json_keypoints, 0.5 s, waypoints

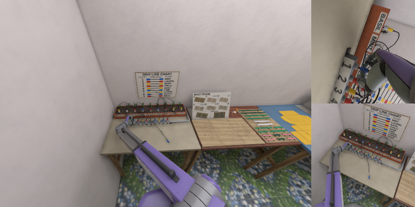R 784 200 63, 31 -86 -40, 94 34 -1, 0, tips 18 37 103, 19 60 104, 7 32 69, -8 29 63, -17 31 56. Base. Camera 39 153 893, 74 -17 -64, -23 -97 0
{"arm": {"points": [746.9, 304.1, 111.0, 774.2, 197.0, 63.2, 793.0, 203.8, 63.0], "thumb": [17.7, 36.7, 103.1], "index": [19.5, 59.6, 103.7], "middle": [7.1, 32.1, 69.0], "ring": [-7.9, 28.5, 63.1], "little": [-17.5, 30.9, 55.6]}, "base": [0.0, 0.0, 0.000]}

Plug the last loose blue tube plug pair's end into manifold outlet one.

{"arm": {"points": [747.3, 303.8, 108.1, 774.4, 196.7, 60.2, 793.5, 203.6, 60.0], "thumb": [20.8, 54.9, 92.0], "index": [22.9, 42.5, 90.5], "middle": [6.9, 32.0, 69.7], "ring": [-8.2, 28.4, 61.8], "little": [-16.5, 30.9, 56.6]}, "base": [-0.1, -0.2, 0.000]}
